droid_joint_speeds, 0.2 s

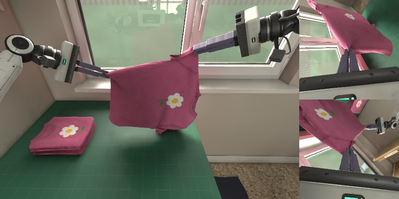R joints 80 43 -44 74 -74 69 -159, 645 -165 1189, 46 79 -41, -34 58 74, 3. L joints 68 34 -32 65 93 -76 63, 677 174 1081, 42 -76 -50, -49 28 -83, 4. Torso joints 336. Base. Head 0 35. Camera 158 0 1322, 82 0 -57, 0 -100 0

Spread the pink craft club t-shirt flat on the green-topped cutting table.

[0.00, 0.00, 0.00, 0.00, 0.00, 0.00, 0.00, 1.00, 0.00, 0.00, 0.00, 0.00, 0.00, 0.00, 0.00, 1.00, 0.000, 0.000, 0.000, 0.00, 0.00, 0.00]
